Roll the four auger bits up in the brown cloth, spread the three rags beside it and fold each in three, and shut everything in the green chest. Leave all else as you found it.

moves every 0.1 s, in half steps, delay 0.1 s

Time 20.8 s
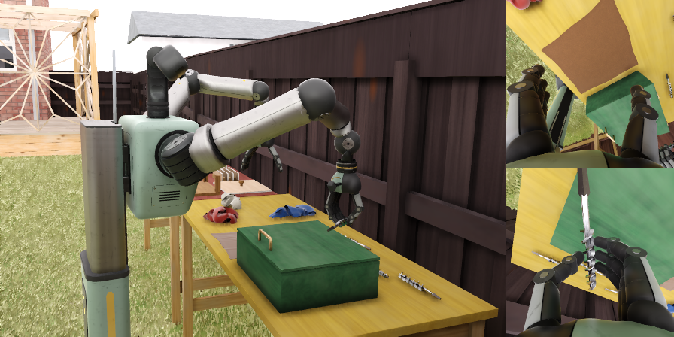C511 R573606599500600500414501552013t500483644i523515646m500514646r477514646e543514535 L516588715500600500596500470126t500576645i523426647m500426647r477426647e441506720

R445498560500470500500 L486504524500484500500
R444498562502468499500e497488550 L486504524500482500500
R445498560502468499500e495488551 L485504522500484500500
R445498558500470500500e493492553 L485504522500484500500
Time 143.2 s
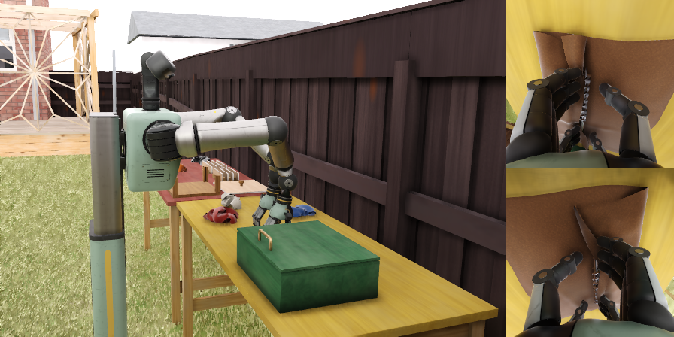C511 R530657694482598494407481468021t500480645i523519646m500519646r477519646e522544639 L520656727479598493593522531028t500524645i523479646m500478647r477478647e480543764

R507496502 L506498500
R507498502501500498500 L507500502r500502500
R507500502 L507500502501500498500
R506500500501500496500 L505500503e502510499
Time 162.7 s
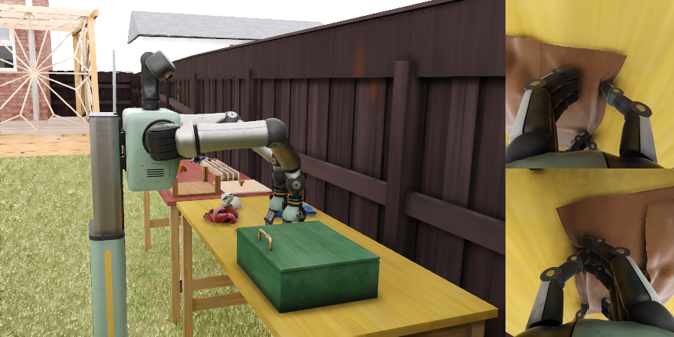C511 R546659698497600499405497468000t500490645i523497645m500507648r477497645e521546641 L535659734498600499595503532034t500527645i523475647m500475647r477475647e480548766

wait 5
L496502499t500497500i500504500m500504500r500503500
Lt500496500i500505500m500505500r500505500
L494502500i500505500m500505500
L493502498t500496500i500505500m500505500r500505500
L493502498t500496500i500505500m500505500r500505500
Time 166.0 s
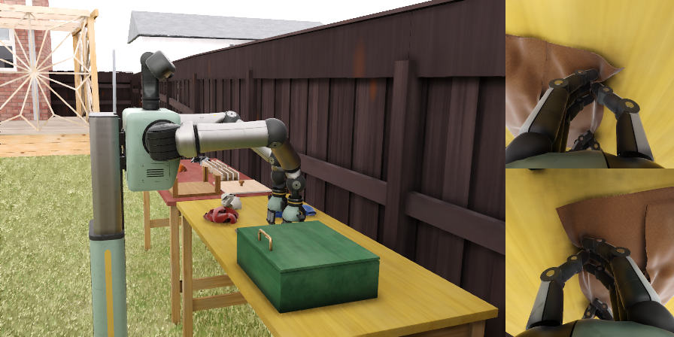C511 R546659698497600499405497468000t500490645i523497645m500507648r477497645e522546641 L533659734497600499595503532000t500511645i523503645m500494648r477502645e479548767

R491486496 L491488496501500496500
R489482497501500496500 L491484496
R489482497501500496500 L489484497501502496500
R486484495503500495500 L487484497503500495500
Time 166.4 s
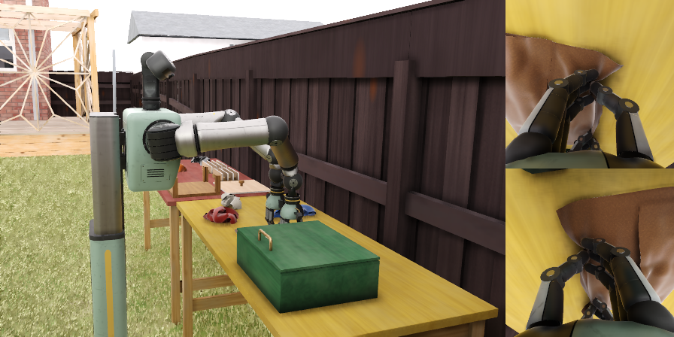C511 R544656697500600500405500468000t500490645i523497645m500507648r477497645e522543638 L531656733500600499595500531000t500510645i523503645m500493649r477502645e478546770

R486484495503500495500 L487484497503500495500
R486484495503500495500 L486484495503500495500
R486484493500502494500 L486486495502500493500
R484484494500500494500 L486486495500500494500
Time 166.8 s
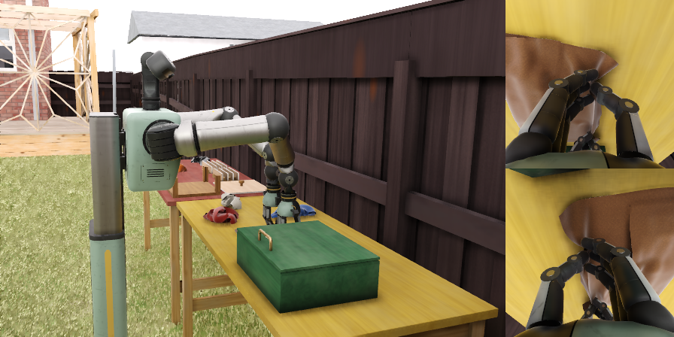C511 R542653696505600502405505468000t500490645i523497645m500507648r477497645e522540634 L529653732504600502595495532000t500510645i523503645m500493649r477502645e476543772

R484484494503500495500 L484484496501500496500
R484486494503500495500 L484486494503500495500
R482486494502500493500 L484488494502500493500
R480488495502500493500 L482488494502500493500
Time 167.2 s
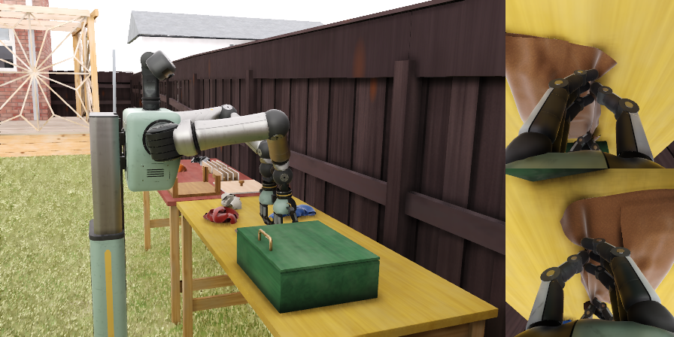C511 R538650695509600503406510468000t500490645i523497645m500507648r477497645e522538631 L526650731509600503594491532000t500510645i523503645m500493649r477502645e474541775

R480488493502500493500 L480488495502500493500
R480488493502500491500 L480488493502500491500
R480488493502500491500 L480490493502500491500
R478490493502500493500 L480490493504500491500
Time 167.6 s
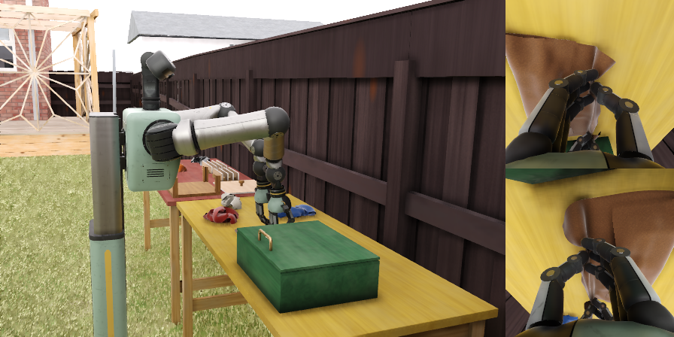C511 R535648694515599505406516468000t500490645i523497645m500507647r477497645e522535628 L522648730515599504594485532000t500510645i523503645m500493649r477502645e472539778

R478490493502500493500 L481488492504500493500
R479490491502500491500 L481488492502500493500
R479492491502500491500 L480490493502500493500
R478492493504500493500 L480492495502500491500
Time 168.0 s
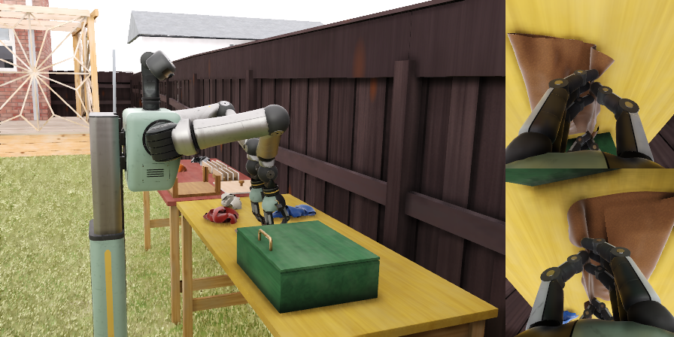C511 R530646692521597507408523469000t500490645i523497645m500507647r477497645e522534627 L518646729521598507592478531000t500510645i523503645m500493649r477502645e471537779

R478492493502500493500 L480494495502500493500
R477494492502500493500e498492501 L478496493502500493500
R478498493502500493500e499492502 L477496492502500493500
R478498493502500493500 L480496493502500493500
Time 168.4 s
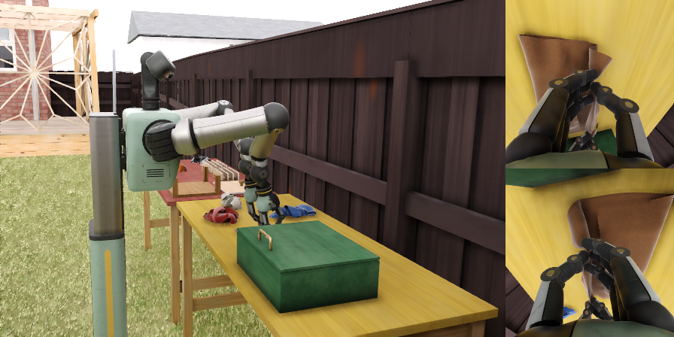C511 R526645691526596509409527469000t500490645i523497645m500507647r477497645e522532626 L514645728526596508591473531000t500510645i523503645m500493649r477502645e471537779

R477498492502500493500 L480498493502500493500
R477498492502500493500 L479498491502500493500
R477498492502500493500 L477498492502500493500e505492488
R478498493502500493500 L480498493503500495500e504496493
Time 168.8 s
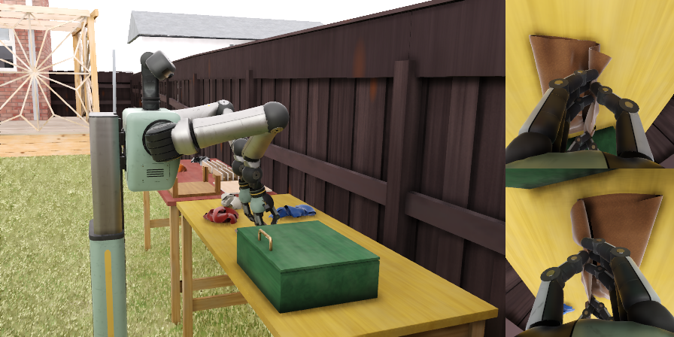C511 R522645689531595511410532470000t500490645i523497645m500507647r477497645e522532627 L510645726531595509590468530000t500510645i523503645m500493649r477502645e471536778

R484498496 Le503498495
R493498498 L494498500501500498500
L498498501
L498500499500500500500
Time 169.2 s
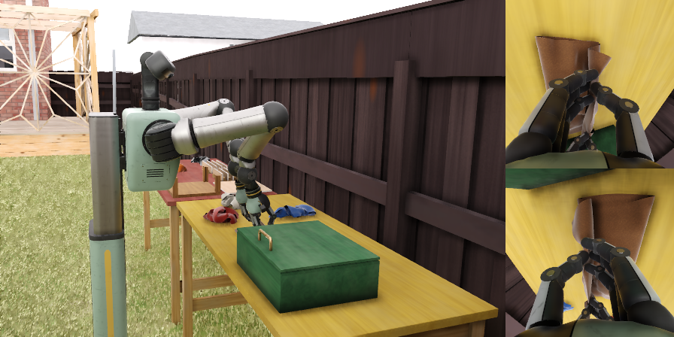C511 R520645689532594511411534470000t500490645i523497645m500507647r477497645e521532628 L509645726532594510589466530000t500510645i523503645m500493649r477502645e471535777

hold
hold
hold
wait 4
R491500498499500498500 L493500498501500498500
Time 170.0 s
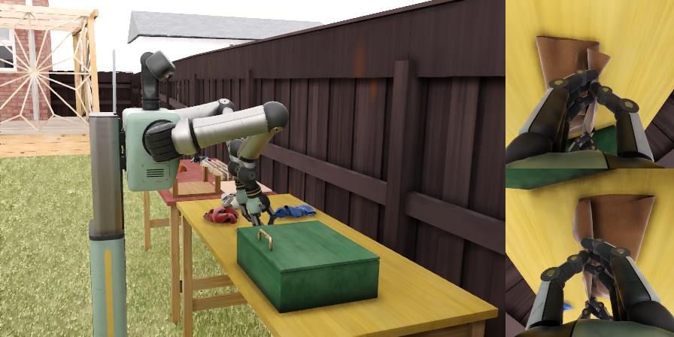C511 R520645689532594511411534470000t500490645i523497645m500507647r477497645e521532628 L509645726532594510589466530000t500510645i523503645m500493649r477502645e471535777

R486502495501500496500 L486502495501500496500
R482504494501500496500 L484502494503500495500
R482504494501500496500 L484502494503500495500
R484504494501500496500 L486504493501500496500
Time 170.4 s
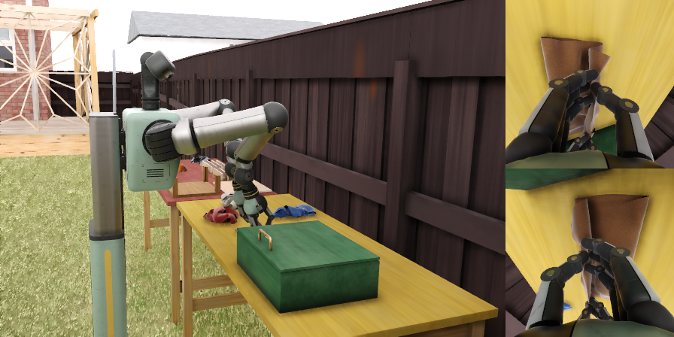C511 R517645688535593512412537470000t500490645i523497645m500507647r477497645e521532630 L506645725535593512588463529000t500510645i523503645m500493649r477502645e473536776

R484504494501500496500 L486504493501500496500
R484504496503500495500 L486502495503500495500
R482504496503500495500 L484502496503500495500
R482502494500500494500 L484504494503500495500
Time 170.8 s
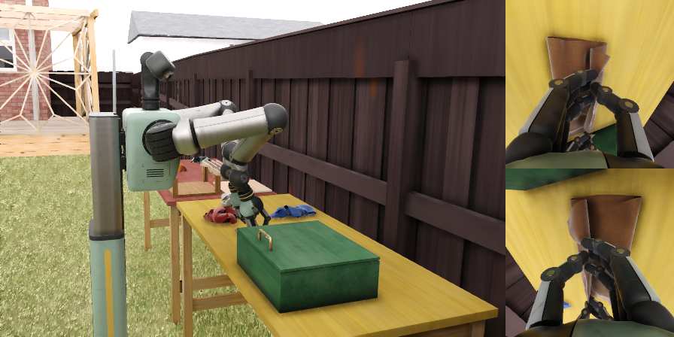C511 R514647687538592513413540471000t500490645i523497645m500507647r477497645e521534632 L504646724538592513587460529000t500510645i523503645m500493649r477502645e474537774

R482502494500500494500 L484504494501500496500
R484504494501500496500 L484504494501500496500
R484504496501500496500 L484504494503500495500
R484504496501500496500 L486504495503500495500
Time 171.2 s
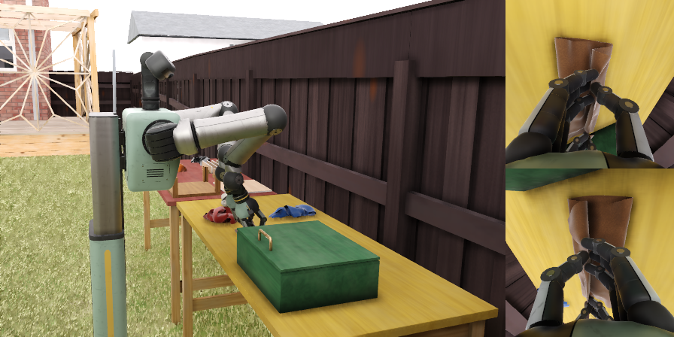C511 R511647686541590514415543471000t500490645i523497645m500507647r477497645e521535637 L501648723541590514585457529000t500510645i523503645m500493649r477502645e476538771

R484504494501500496500 L486504495501500496500
R484506494501500496500 L484506494501500496500
R484506496 L486506495501500496500
R484506496501500498500 L488504495501500498500
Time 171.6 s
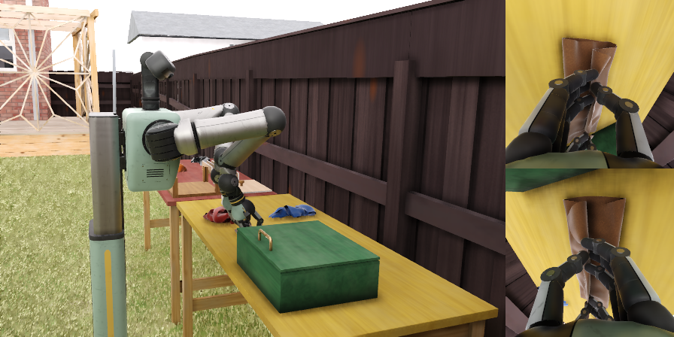C511 R508649685544589514416546471000t500490645i523497645m500507647r477497645e520537641 L498649722544589515584454528000t500510645i523503645m500493649r477502645e478540768

R486504495501500496500 L489502497501500498500
R486504493501500496500 L491502498
R484504496501500498500
R489504499501500498500e496504516
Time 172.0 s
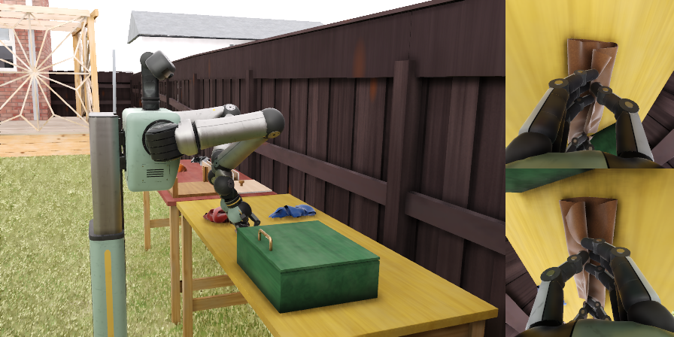C511 R506650684546588515417548472000t500490645i523497645m500507647r477497645e519538645 L497650721545588515584453528000t500510645i523503645m500493649r477502645e479541766

hold
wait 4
R498498499 L498498499
hold
hold
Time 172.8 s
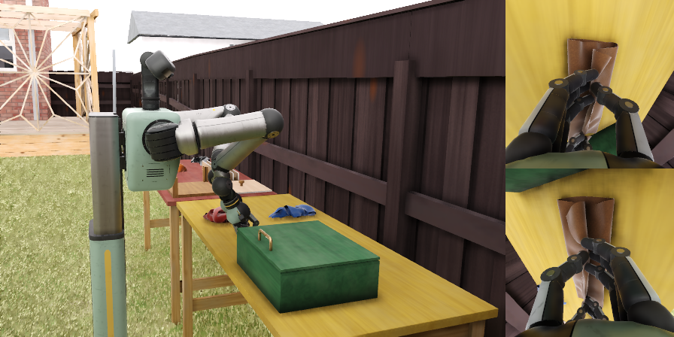C511 R505650684546587515417549472000t500490645i523497645m500507647r477497645e519538646 L497650721545588515584453528000t500510645i523503645m500493649r477502645e479541766

R498498499
R493500498499500504500 L493500496499500502500
R491502496498500509500 L490502494498500507500
R488502495496500509500 L488504495498500509500
R486502495496500509500 L488504495498500509500
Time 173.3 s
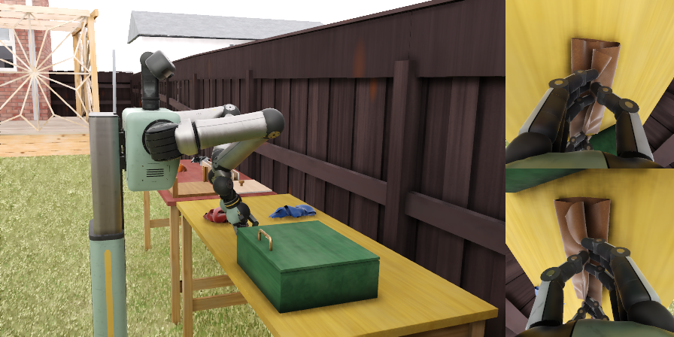C511 R504651683542590514415544471000t500490645i523497645m500507647r477497645e520538643 L495650721541590514585457529000t500510645i523503645m500493649r477502645e478541767

R486502495497500511500 L486504495496500509500
R488502495497500511500 L486504495496500509500
R488504495497500511500 L488504495496500509500
R486504495496500509500 L489502497496500509500
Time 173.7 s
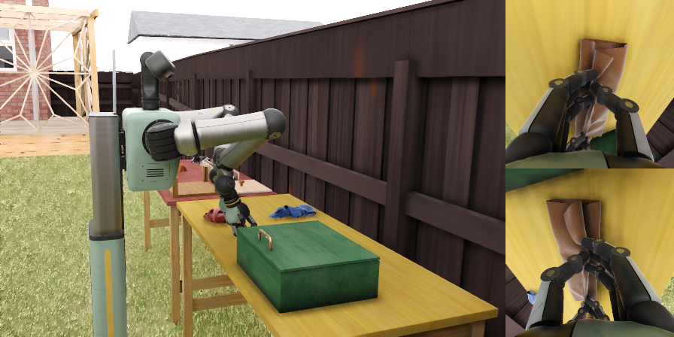C511 R501652682535593511412536470000t500490645i523497645m500507648r477497645e521538639 L493652720535593512588463529000t500510645i523503645m500493649r477502645e477541770

R486504495498500507500 L488502495498500507500
R486504495498500507500 L486504495500500506500
R486504493500500506500 L484504496500500506500
R486502493499500504500 L486504493497500505500
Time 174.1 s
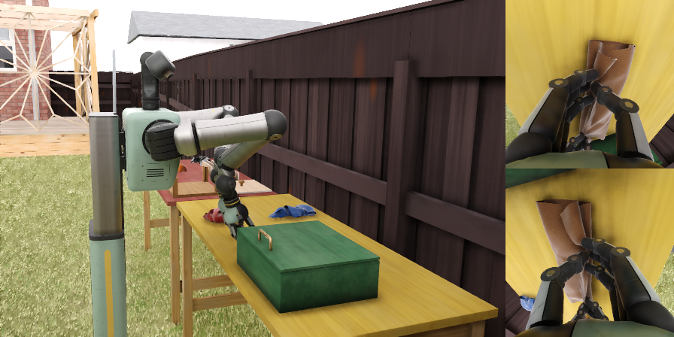C511 R499653682530595510410531470000t500490645i523497645m500507648r477497645e522539637 L490653719530595511590468530000t500510645i523503645m500493649r477502645e477542771

R486504495497500505500 L486504493497500505500
R484504496498500507500 L484504496497500505500
R484504496500500506500 L484504496497500505500
R486504495499500504500 L486504495499500504500
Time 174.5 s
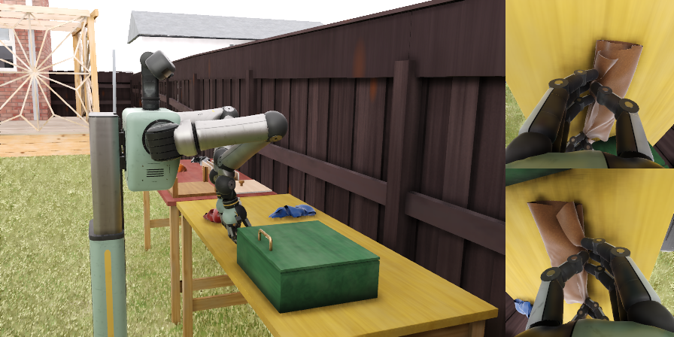C511 R496654681526596509409527469000t500490645i523497645m500507648r477497645e522540636 L487654718526596508591472530000t500510645i523503645m500493649r477502645e476543772

R491502496
L496498499501500502500
hold
hold
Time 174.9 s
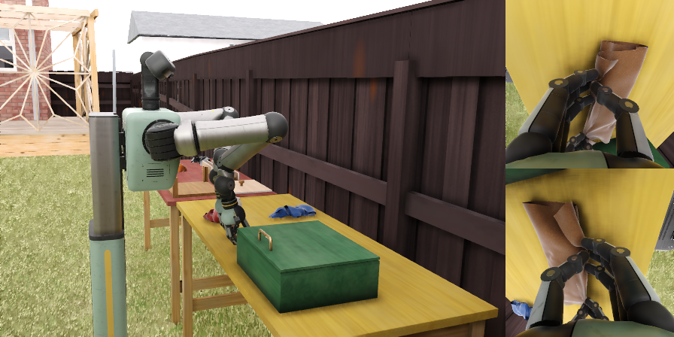C511 R495655680525597508409526469000t500490645i523497645m500507648r477497645e522541637 L486654718525597509592474530000t500510645i523503645m500493649r477502645e476543772

hold
R496500499499500502500 L496502499
R491502498 L493502498499498502500
R491504498 L491504496
R491504498499500502500 L491504496499500502500
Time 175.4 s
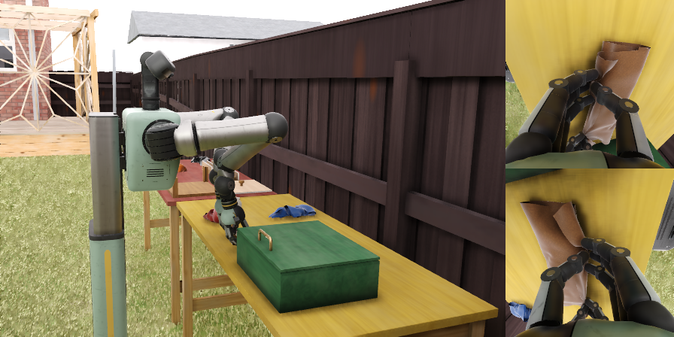C511 R494655680524597508408525469000t500490645i523497645m500507648r477497645e522541637 L486655717524597508592475531000t500510645i523503645m500493649r477502645e476544772

R491504498 L489502499
R491502496 L491502498499500502500
R491502496499500502500 L491504496
R489504499 L491504496499500502500
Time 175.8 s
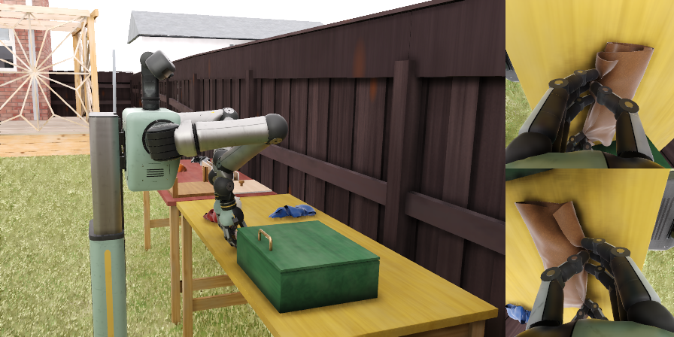C511 R492656679522597507408523469000t500490645i523497645m500507648r477497645e522542637 L484656717522597507592477531000t500510645i523503645m500493649r477502645e476545772

R489504499499500502500 L489504497
R491504496499500502500 L489504497499500502500
R491504496501500504500 L488504495499500504500
R488506495501500504500 L491504496
